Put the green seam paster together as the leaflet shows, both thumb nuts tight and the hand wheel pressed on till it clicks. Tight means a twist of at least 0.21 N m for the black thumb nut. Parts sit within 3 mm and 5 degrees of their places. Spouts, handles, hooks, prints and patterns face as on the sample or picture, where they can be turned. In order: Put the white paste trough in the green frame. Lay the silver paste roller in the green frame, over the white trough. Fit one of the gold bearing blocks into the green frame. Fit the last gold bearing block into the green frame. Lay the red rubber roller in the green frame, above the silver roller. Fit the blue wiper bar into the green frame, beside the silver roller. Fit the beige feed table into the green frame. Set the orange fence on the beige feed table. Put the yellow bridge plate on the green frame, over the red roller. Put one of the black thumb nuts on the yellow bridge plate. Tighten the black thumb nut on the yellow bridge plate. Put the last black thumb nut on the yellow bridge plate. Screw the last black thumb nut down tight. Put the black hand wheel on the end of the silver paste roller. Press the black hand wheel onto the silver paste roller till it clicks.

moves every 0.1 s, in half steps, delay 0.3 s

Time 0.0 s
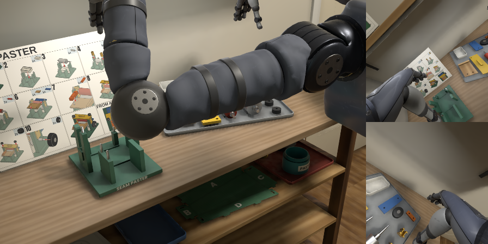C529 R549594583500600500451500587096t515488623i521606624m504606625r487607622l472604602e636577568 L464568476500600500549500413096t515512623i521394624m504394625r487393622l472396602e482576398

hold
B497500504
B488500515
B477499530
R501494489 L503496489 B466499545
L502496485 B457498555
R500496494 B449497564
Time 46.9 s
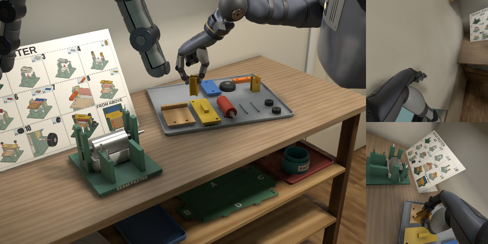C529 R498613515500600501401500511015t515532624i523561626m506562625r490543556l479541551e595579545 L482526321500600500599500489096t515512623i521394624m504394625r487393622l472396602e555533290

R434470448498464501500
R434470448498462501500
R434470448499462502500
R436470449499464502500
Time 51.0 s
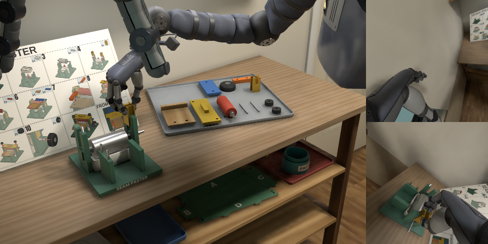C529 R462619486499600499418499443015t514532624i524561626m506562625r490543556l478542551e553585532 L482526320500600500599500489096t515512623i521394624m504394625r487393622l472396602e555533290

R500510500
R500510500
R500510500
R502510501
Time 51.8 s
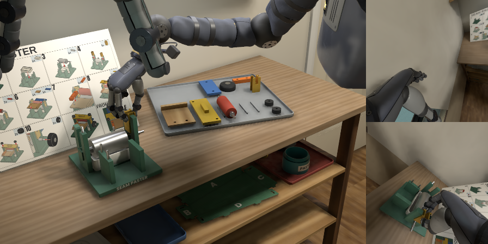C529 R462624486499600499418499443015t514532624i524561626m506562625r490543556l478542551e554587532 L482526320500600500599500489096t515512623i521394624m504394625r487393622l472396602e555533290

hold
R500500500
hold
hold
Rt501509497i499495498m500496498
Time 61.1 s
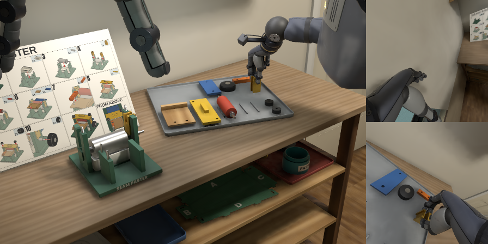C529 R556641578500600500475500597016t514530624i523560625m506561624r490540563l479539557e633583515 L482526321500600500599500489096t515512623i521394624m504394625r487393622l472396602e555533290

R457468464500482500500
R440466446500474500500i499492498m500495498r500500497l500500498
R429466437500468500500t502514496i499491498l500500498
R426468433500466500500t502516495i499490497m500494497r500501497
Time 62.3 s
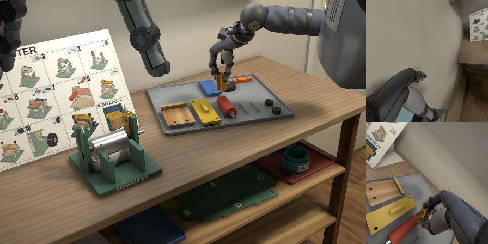C529 R521625546500600501428500569015t515531624i525559626m507561625r490541557l479541551e618584531 L482526321500600500599500489096t515512623i521394624m504394625r487393622l472396602e555533290

R425468431500466500500
R425468431501466502500
R423468432499466502500t503516495i497490496
R424468434498466501500
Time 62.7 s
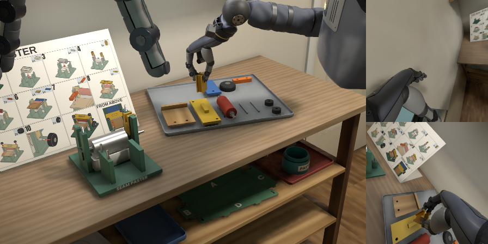C529 R505618531500600500413500549015t515531624i525559626m506561625r490543556l478542551e601585538 L482526321500600500599500489096t515512623i521394624m504394625r487393622l472396602e555533290

R426468433498466501500
R425468431498466501500
R425468431498464501500
R423468432501466502500
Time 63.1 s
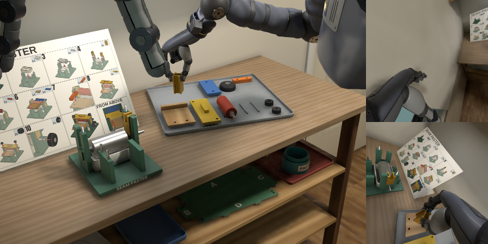C529 R488611516500600500403500525015t515531624i523560626m506561625r490543556l478542551e581587539 L482526321500600500599500489096t515512623i521394624m504394625r487393622l472396602e555533290

R423466432501466502500
R425466431498466501500
R426468433498466501500
R426468433499466502500
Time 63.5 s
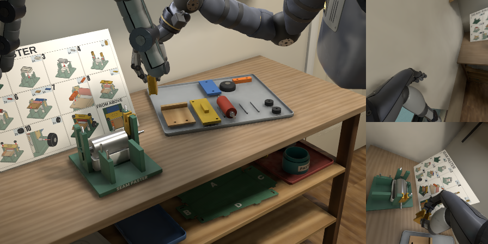C529 R472605501500600501400500499015t515531624i523560626m506561625r490543556l478542551e559587534 L482526321500600500599500489096t515512623i521394624m504394625r487393622l472396602e555533290

R425468431499466502500
R425468431498466501500
R426472433500468500500
R431478438501470502500
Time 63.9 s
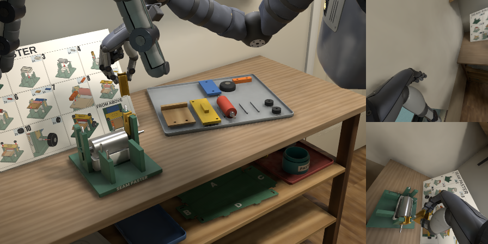C529 R453597484500600500405500469015t515531624i523560626m506561625r490543556l478542551e540583526 L482526321500600500599500489096t515512623i521394624m504394625r487393622l472396602e555533290

R445504449499474502500
R458532462499480502500
R478556479
R492568494500496500500
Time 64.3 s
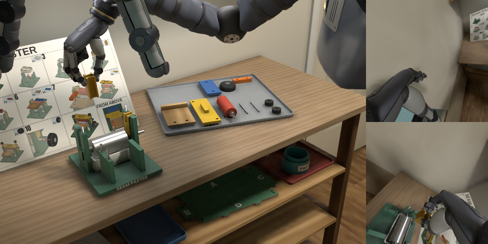C529 R440593472500600500413500450015t515531624i523560626m506561625r490543556l478542551e525576515 L482526320500600500599500489096t515512623i521394624m504394625r487393622l472396602e555533290

R500562500
R500540500
R500520500
hold
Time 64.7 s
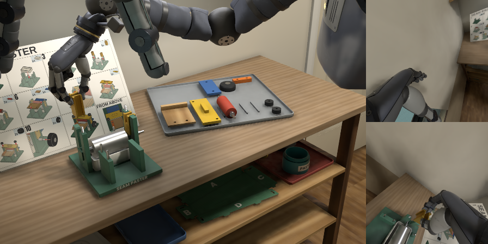C529 R435605468501600500417501444015t515531624i523560626m506561625r490543556l478542551e525578511 L482526321500600500599500489096t515512623i521394624m504394625r487393622l472396602e555533290

hold
hold
hold
R498502501496504501500
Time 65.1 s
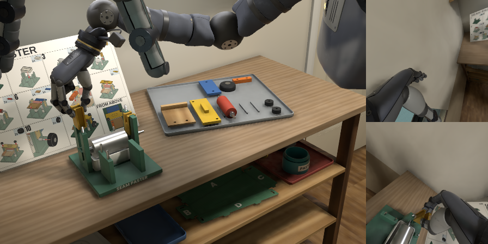C529 R435609468500600500417500444015t515531624i523560626m506561625r490543556l478542551e525579511 L482526320500600500599500489096t515512623i521394624m504394625r487393622l472396602e555533290

R496504499494506502500
R498506499496504501500
R500506500
R500506500
R500504500
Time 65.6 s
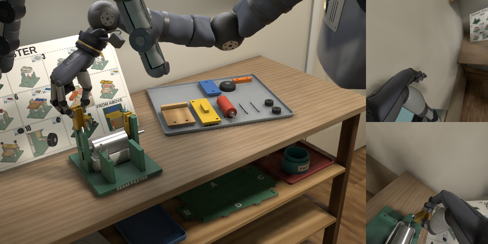C529 R434610467500600497416498446015t515531624i523560626m506561625r490543556l478542551e526580510 L482526321500600500599500489096t515512623i521394624m504394625r487393622l472396602e555533290

R500506500
R500508500
R500508500t502516495i499488496m500495498
R502508499
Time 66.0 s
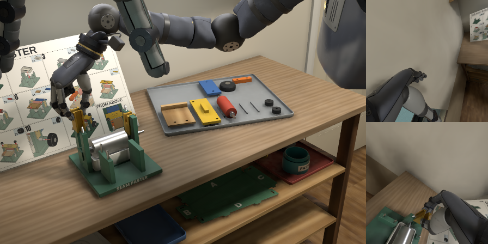C529 R434612467500600497416498446015t515531624i523560626m506561625r490543556l478542551e526581510 L482526321500600500599500489096t515512623i521394624m504394625r487393622l472396602e555533290

R502510499
R500510500
R500510500
R500510500
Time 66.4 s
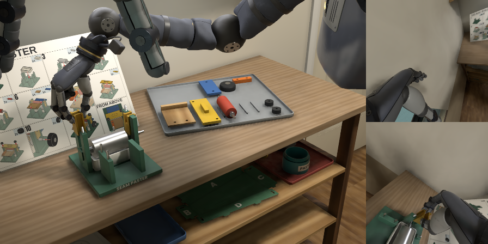C529 R434614467500600497416498446015t515531624i524559626m507561625r490543556l478542551e527581510 L482526321500600500599500489096t515512623i521394624m504394625r487393622l472396602e555533290

R500512500
R500512500
R502510499
R502510499
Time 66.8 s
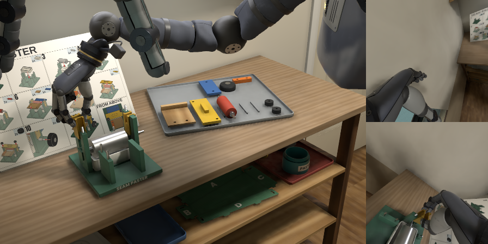C529 R434616468500600497416498446015t515531624i524559626m507561625r490543556l478542551e527582510 L482526321500600500599500489096t515512623i521394624m504394625r487393622l472396602e555533290

R500510500
R500510500
R500510500
R500510500
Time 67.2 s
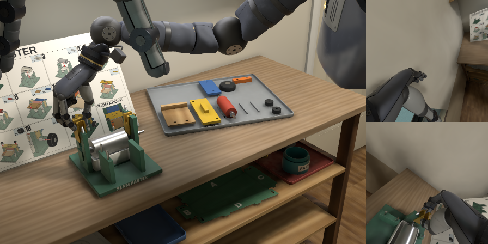C529 R434619468500600497416498446015t515531624i524559626m507561625r490543556l478542551e528583509 L482526321500600500599500489096t515512623i521394624m504394625r487393622l472396602e555533290

R500510500
R500510500
R500510500t504516495m499496498
R499510498
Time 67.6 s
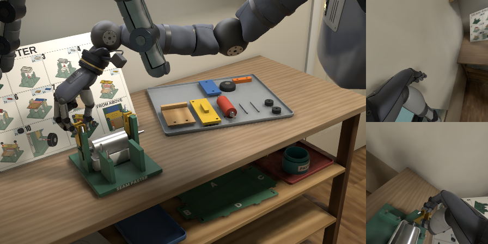C529 R434622468500600497416498446015t515531624i524559626m507561625r490543556l478542551e528583509 L482526321500600500599500489096t515512623i521394624m504394625r487393622l472396602e555533290

R499508498
R502508499
hold
R502502499
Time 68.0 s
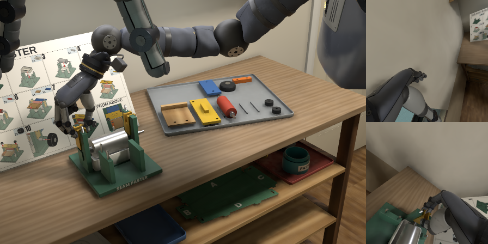C529 R434624468500600497416498446015t515530624i524559626m506561625r490543556l478542551e528584508 L482526321500600500599500489096t515512623i521394624m504394625r487393622l472396602e555533290

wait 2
R500502500t502509498i498493498m500498500
Rt500501500i500499500m500499500
Rt500499500i500501500m500501500
Rt500498500i500503500m500503500
Rt500497500i500504500m500504500
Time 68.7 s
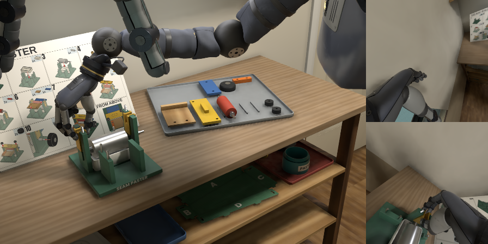C529 R434625468499600497416498446016t515529624i524560626m506561625r490543556l478542551e529584508 L482526321500600500599500489096t515512623i521394624m504394625r487393622l472396602e555533290

Rt501493500i500510500m500507500r500499502l500499501
Rt501493500m500507500r500498504l500498503
Rt500497500r500497505l501498506
Rr500499506l500499504
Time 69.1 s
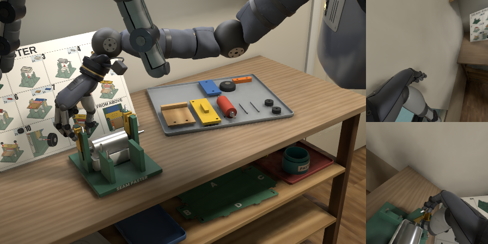C529 R434625467500600497416498446022t515527624i524563626m506564625r490543556l478542551e529584508 L482526320500600500599500489096t515512623i521394624m504394625r487393622l472396602e555533290

Rm500501500
R500488500r500500504l500500502
R500466500r500500502
R501456502r500500502
